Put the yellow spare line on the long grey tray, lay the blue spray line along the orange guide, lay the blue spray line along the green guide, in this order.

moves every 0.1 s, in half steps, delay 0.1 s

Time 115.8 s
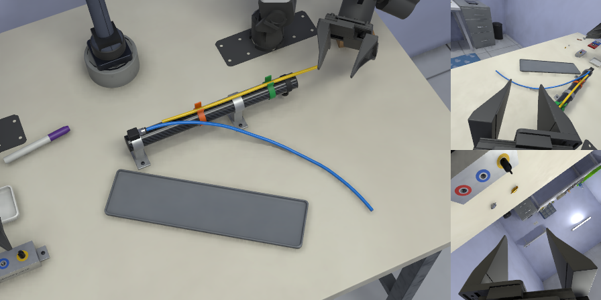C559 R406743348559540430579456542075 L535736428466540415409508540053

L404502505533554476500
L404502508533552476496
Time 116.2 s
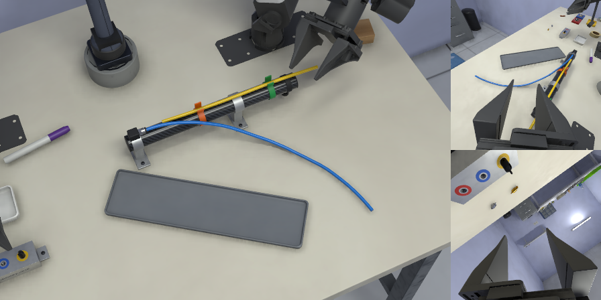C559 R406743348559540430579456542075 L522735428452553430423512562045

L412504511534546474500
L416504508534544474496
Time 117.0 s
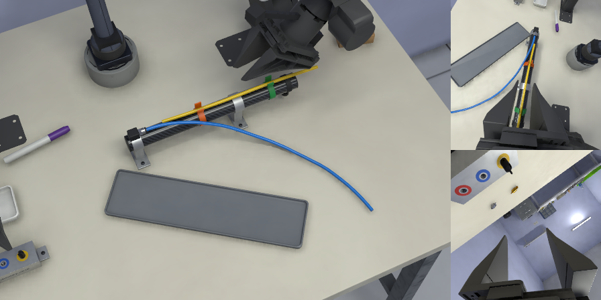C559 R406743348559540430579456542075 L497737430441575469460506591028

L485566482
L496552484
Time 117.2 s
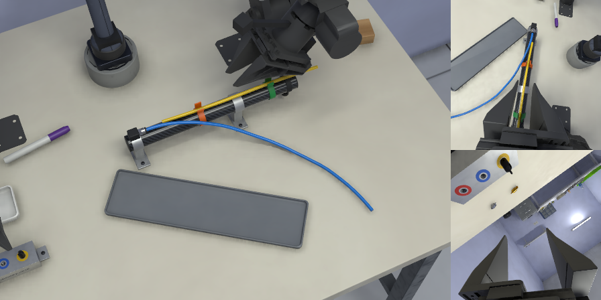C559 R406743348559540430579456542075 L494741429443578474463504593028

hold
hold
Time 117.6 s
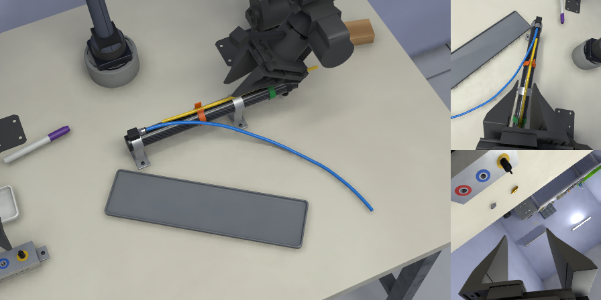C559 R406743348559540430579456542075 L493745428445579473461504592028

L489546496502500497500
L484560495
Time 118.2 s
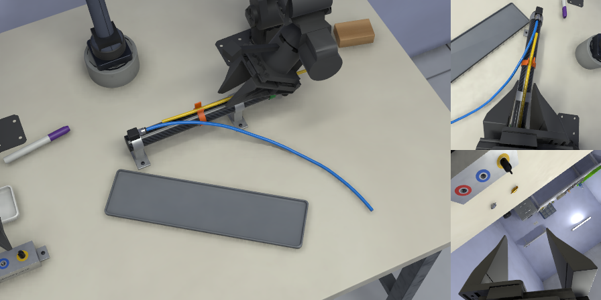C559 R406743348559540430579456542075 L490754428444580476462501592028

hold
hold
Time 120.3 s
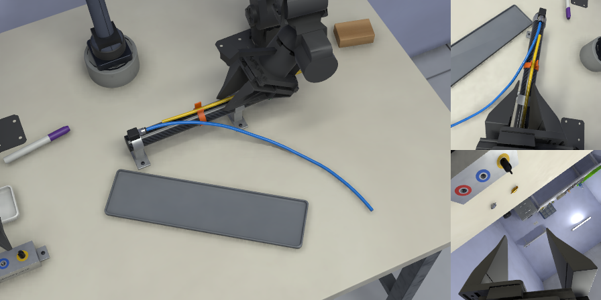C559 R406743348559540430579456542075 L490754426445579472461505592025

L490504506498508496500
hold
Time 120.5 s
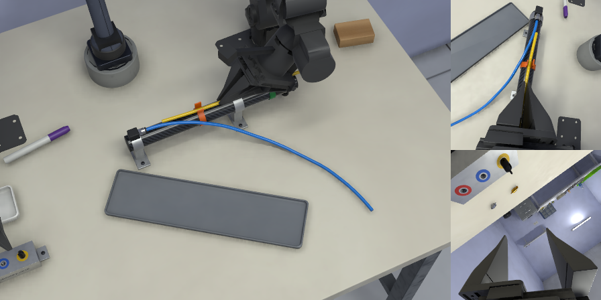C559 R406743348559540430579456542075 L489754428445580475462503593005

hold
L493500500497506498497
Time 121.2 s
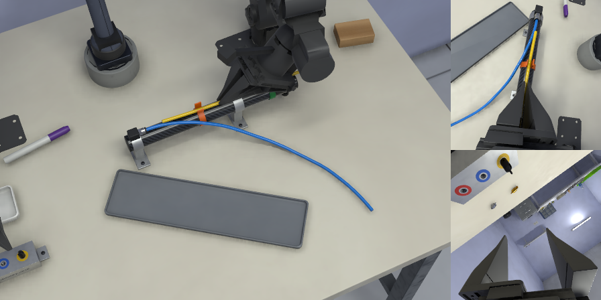C559 R406743348559540430579456542075 L489754428445580475462503593005

L483392478496512500500
L474386442495522501500
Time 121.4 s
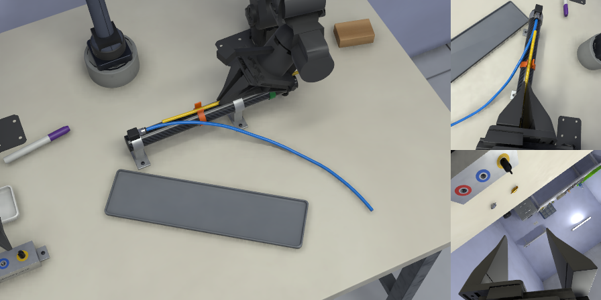C559 R406743348559540430579456542075 L488754428446581476463503593005

L465420407495534501500
L450476389506546501500
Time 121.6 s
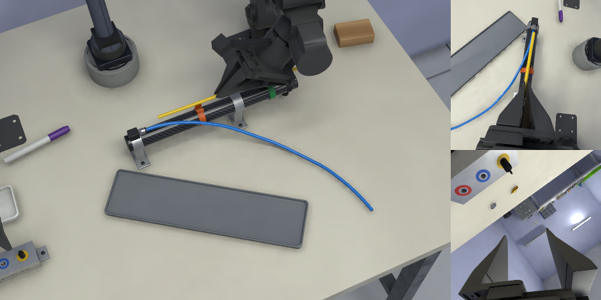C559 R406743348559540430579456542075 L488744424446580474467507594005

L442526375511554502500
L440558371507560500500
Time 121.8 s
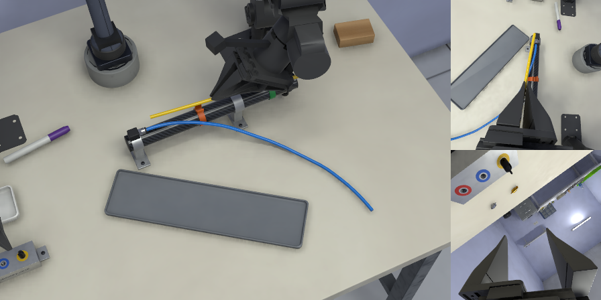C559 R406743348559540430579456542075 L485740418444580479474507596005

L441578372500562500500
L448596376496562500500
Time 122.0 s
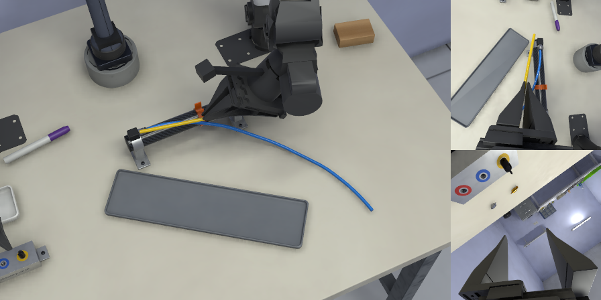C559 R406743348559540430579456542075 L481743409442581491486501599005

L455606387495560501500
L465598407493554500500
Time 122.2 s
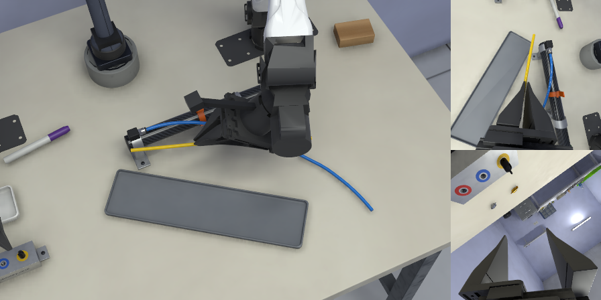C559 R406743348559540430579456542075 L479747403442581497495500600005

L474582431496546500500
L482554459496534500500
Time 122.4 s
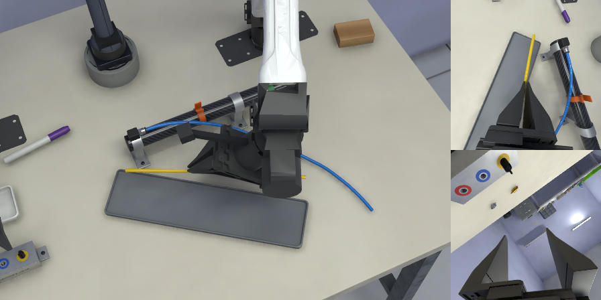C559 R406743348559540430579456542075 L475756392442581505510500600005

L489528484498524499500
L496514500
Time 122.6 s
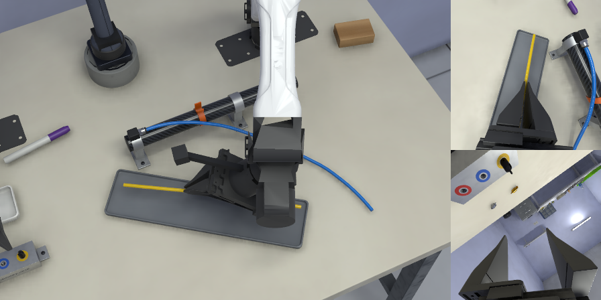C559 R406743348559540430579456542075 L474760388442581508517502599005

hold
hold
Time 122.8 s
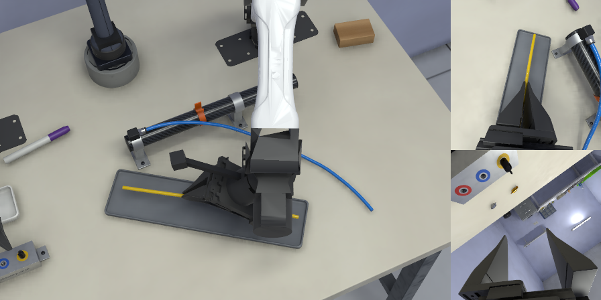C559 R406743348559540430579456542075 L473762386442581510522504597005

hold
hold
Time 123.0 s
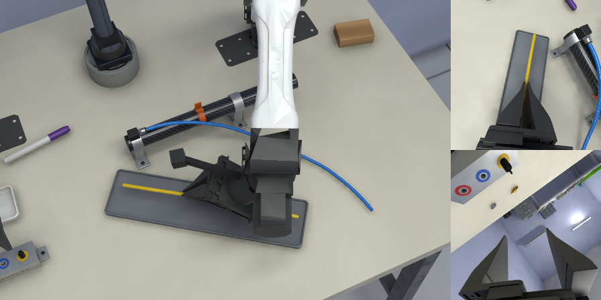C559 R406743348559540430579456542075 L473762387442581511523503597005

L493530503502502497500
L490548506504498498500
L486562508504496498500
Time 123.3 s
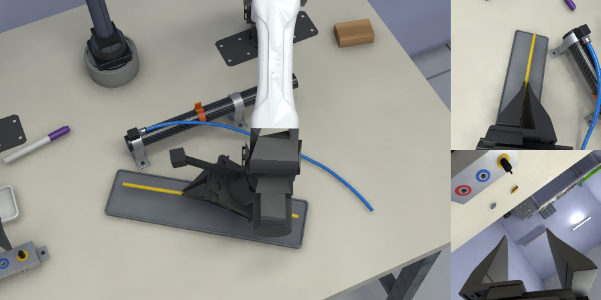C559 R406743348559540430579456542075 L473762387442581511523503597005

L485572510
L488570509
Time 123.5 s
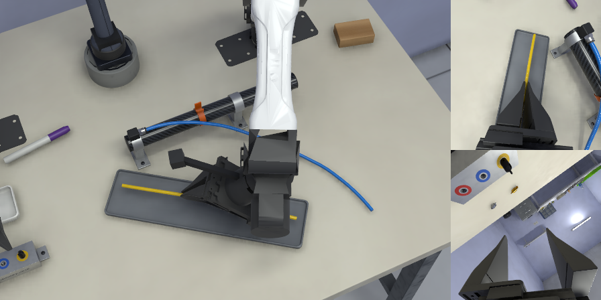C559 R406743348559540430579456542075 L472764387442581511523504597005

L490558501504496498517
hold
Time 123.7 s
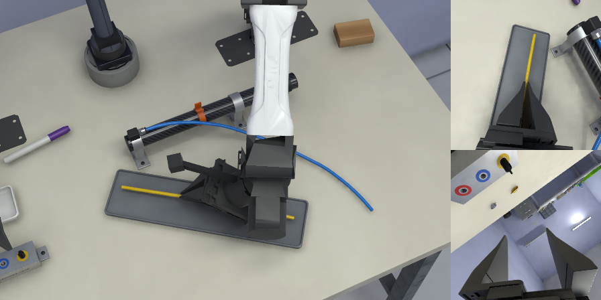C559 R406743348559540430579456542075 L471768388442581512522502597005

L495530497
L496524500501498498500
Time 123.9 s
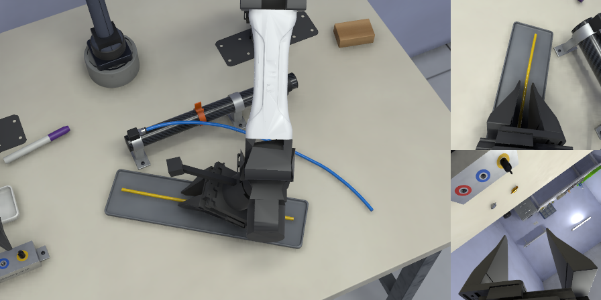C559 R406743348559540430579456542075 L471770388442581511522503598022

hold
hold
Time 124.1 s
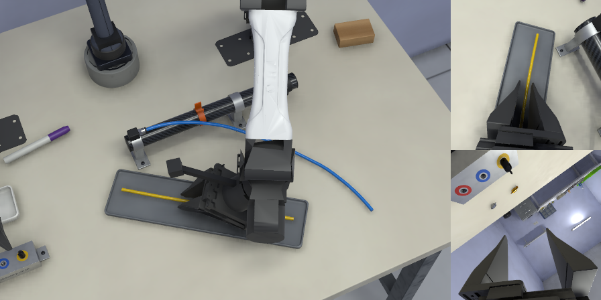C559 R406743348559540430579456542075 L471770387442581510521504598022

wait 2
L501496505504502498500
L509472508504504498503
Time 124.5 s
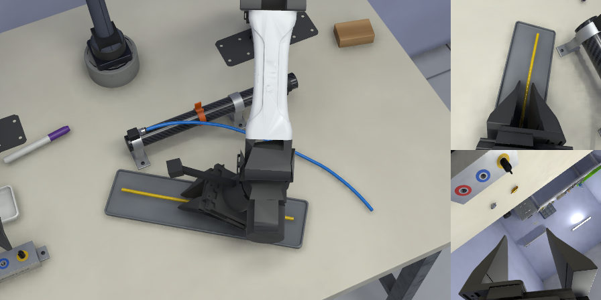C559 R406743348559540430579456542075 L471770387442581510521504598022

L532448512504508498500
L564430517504510498500
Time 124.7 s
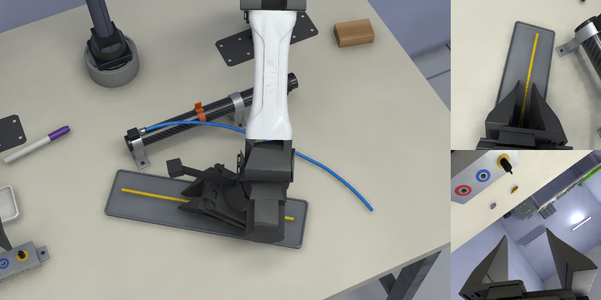C559 R406743348559540430579456542075 L471770388442581511521502598025

L602428524499514497500
L643440534498514499504
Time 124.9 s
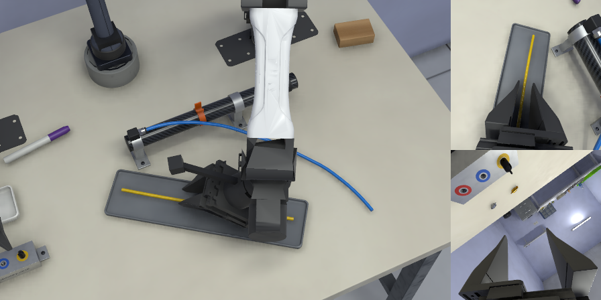C559 R406743348559540430579456542075 L473767388442581513523501597025

L667452548498516496500
L673462561498520496500
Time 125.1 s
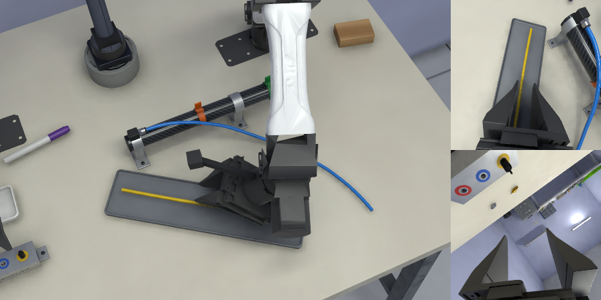C559 R406743348559540430579456542075 L483764389442580513523501597029

L670466566498526496500
L667466567495528497504
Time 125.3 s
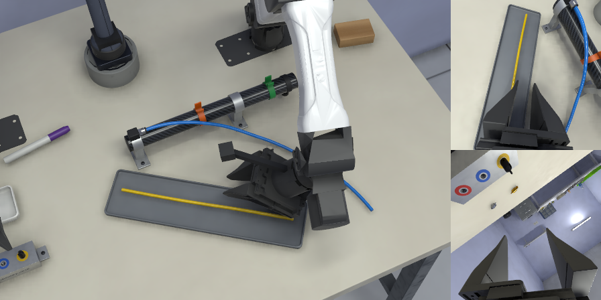C559 R406743348559540430579456542075 L495762391443581513524501597029

L671468565490526494500
L672474563486524492500
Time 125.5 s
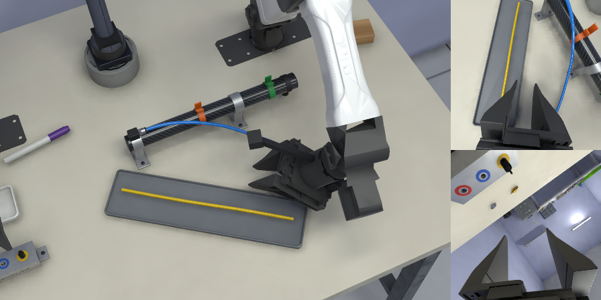C559 R406743348559540430579456542075 L505760394444582513527503596033

L657492565489522491500
L632508564493522491500
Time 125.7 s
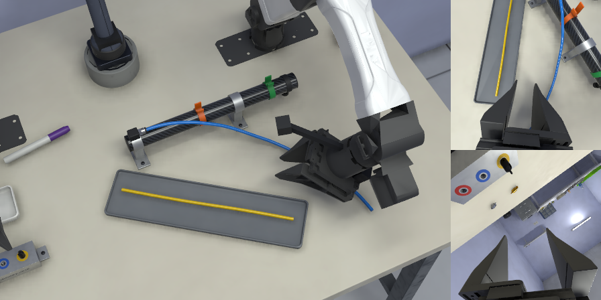C559 R406743348559540430579456542075 L517758397446583511529506596033

L583528556502526497500
L540544547511526502500
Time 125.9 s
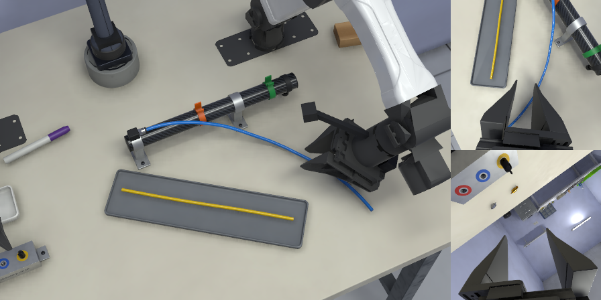C559 R406743348559540430579456542075 L526757401448585510531508595033

L510546534514524504500
hold
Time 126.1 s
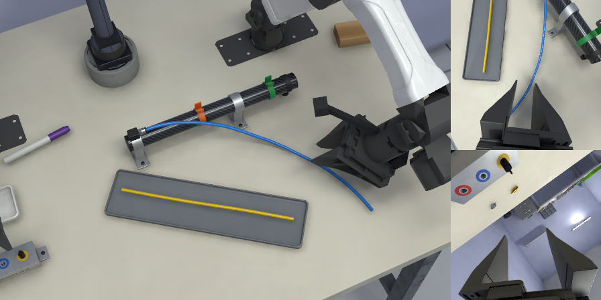C559 R406743348559540430579456542075 L529759403449585512534508594033

hold
hold
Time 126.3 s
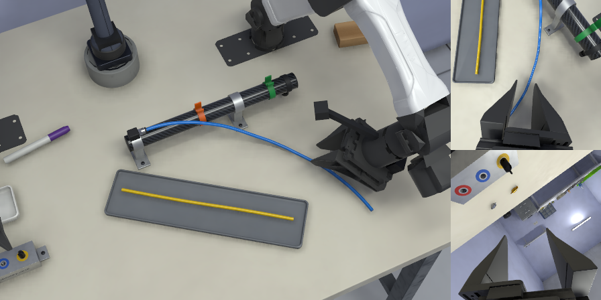C559 R406743348559540430579456542075 L530762405448584516538505592033

L491524515503504499496
L486540520501500498494
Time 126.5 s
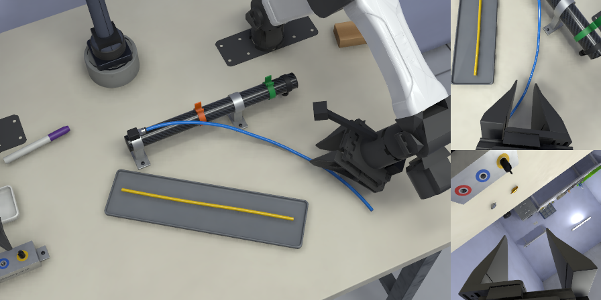C559 R406743348559540430579456542075 L529763405448584518540505592033

L479554523498498499500
L480562518
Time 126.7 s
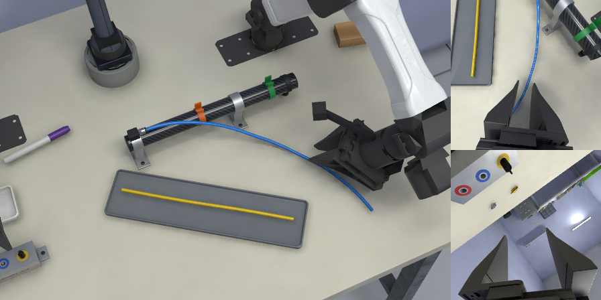C559 R406743348559540430579456542075 L528764407448583519540504592027

L486550503
L493538491
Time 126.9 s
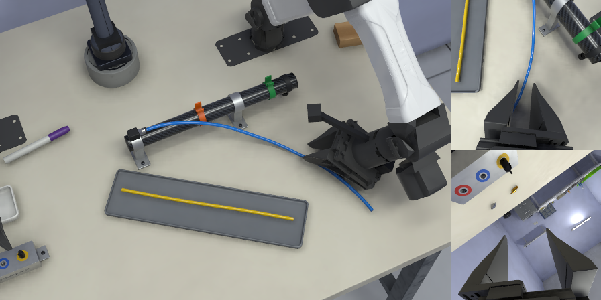C559 R406743348559540430579456542075 L526769410446582521539502592027

L496526488
L496520488490498494500
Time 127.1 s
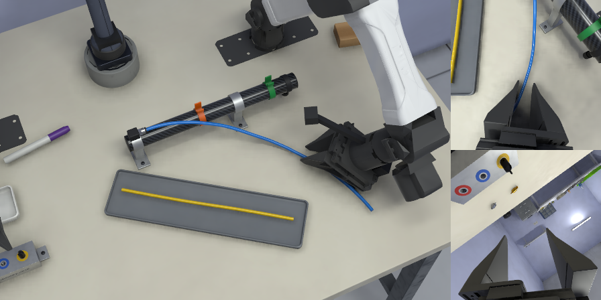C559 R406743348559540430579456542075 L526771410447582520539503592027

hold
hold
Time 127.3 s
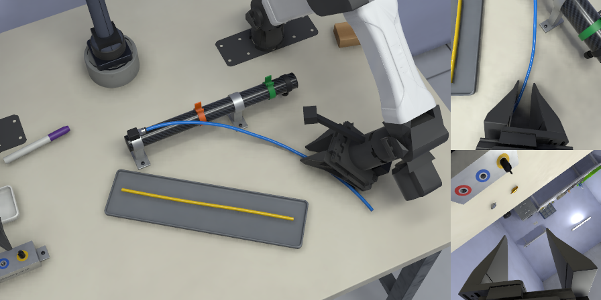C559 R406743348559540430579456542075 L526771410448583519539503592027

hold
L494516490493500496479
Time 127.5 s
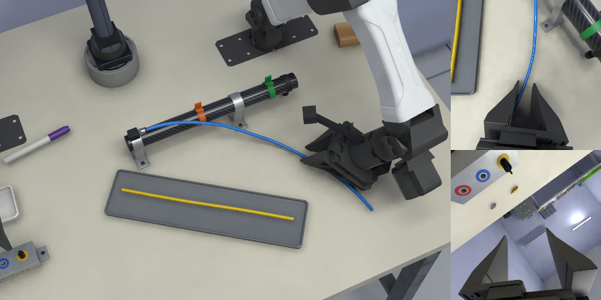C559 R406743348559540430579456542075 L526772410448583519539503592027

hold
hold
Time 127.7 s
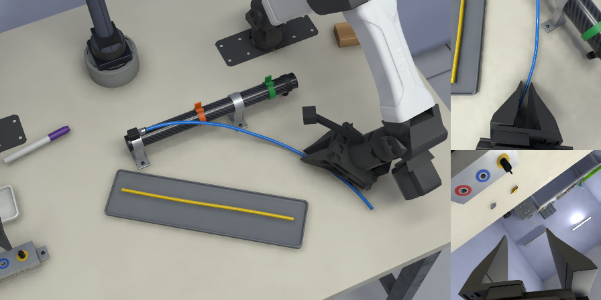C559 R406743348559540430579456542075 L526772409447583518539505592016

hold
hold
L500516500499500495497
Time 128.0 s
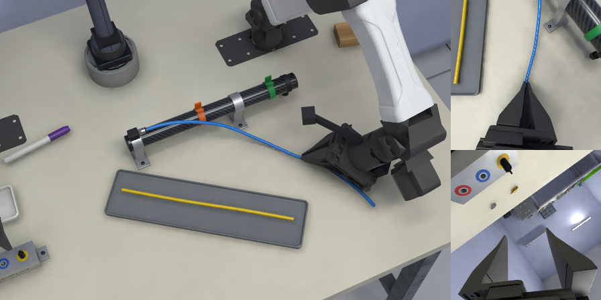C559 R406743348559540430579456542075 L525772409447583517538506592005

hold
hold
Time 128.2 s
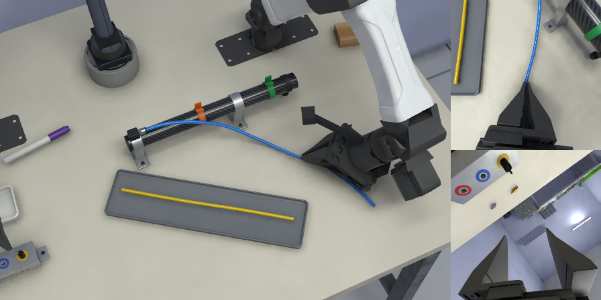C559 R406743348559540430579456542075 L525772409447583516538506592004

L505494508496490495506
L510470515491480495500
L517438526487466495500
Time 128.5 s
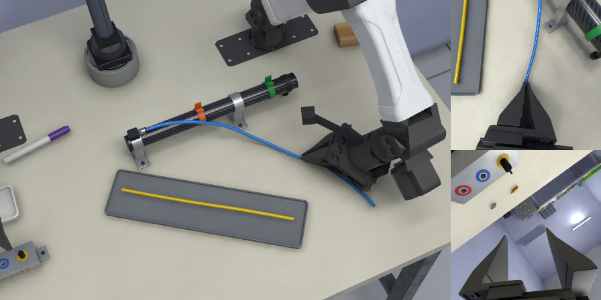C559 R406743348559540430579456542075 L525772409447584516538506592005

L519408535481454496500
L520388537476446497500
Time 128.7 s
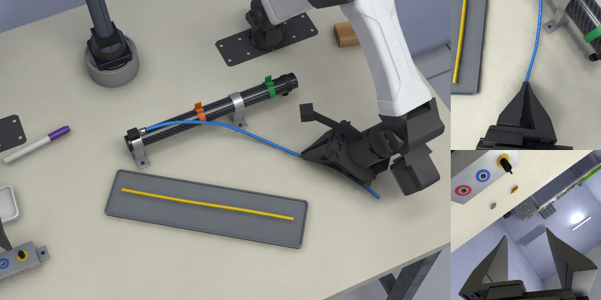C559 R406743348559540430579456542075 L526771410448584513535507593005

L511380544472440497500
L498386557471440501500
